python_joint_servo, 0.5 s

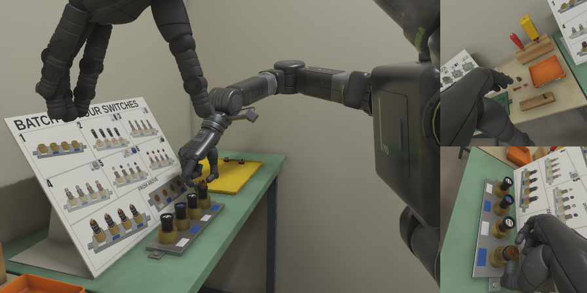R joints 109 51 -107 112 91 -43 6, 482 -127 61, 0 0 -100, 58 81 0, 18, tips 17 24 107, 17 70 107, 6 44 71, -10 41 62, -21 39 57. L joints 107 71 -54 107 85 -102 33, 439 370 311, 0 0 -100, -100 0 0, 96, tips 15 12 123, 21 -106 124, 4 -106 125, -13 -107 122, -28 -104 102. Torso joints 213. Base. Camera 325 672 343, 13 -97 -22, -99 -13 -2
right.servo_j([1.907, 0.894, -1.875, 1.948, 1.582, -0.751, 0.109])
right.gripper.move(0.018)
right.move_thumb(0.017, 0.024, 0.107)
right.move_index(0.017, 0.070, 0.107)
right.move_middle(0.006, 0.044, 0.071)
right.move_ring(-0.010, 0.041, 0.062)
right.move_little(-0.021, 0.039, 0.057)
left.servo_j([1.876, 1.236, -0.949, 1.862, 1.480, -1.786, 0.571])
left.gripper.move(0.096)
left.move_thumb(0.015, 0.012, 0.123)
left.move_index(0.021, -0.106, 0.124)
left.move_middle(0.004, -0.106, 0.125)
left.move_ring(-0.013, -0.107, 0.122)
left.move_little(-0.028, -0.104, 0.102)
torso.move(0.213)
base.move(0.000, 0.000, 0.000)

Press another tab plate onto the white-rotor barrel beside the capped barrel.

right.servo_j([1.967, 0.974, -1.837, 1.892, 1.756, -0.842, -0.080])
right.move_middle(0.006, 0.044, 0.074)
right.move_ring(-0.010, 0.041, 0.065)
right.move_little(-0.021, 0.039, 0.059)
base.move(0.000, 0.000, 0.001)
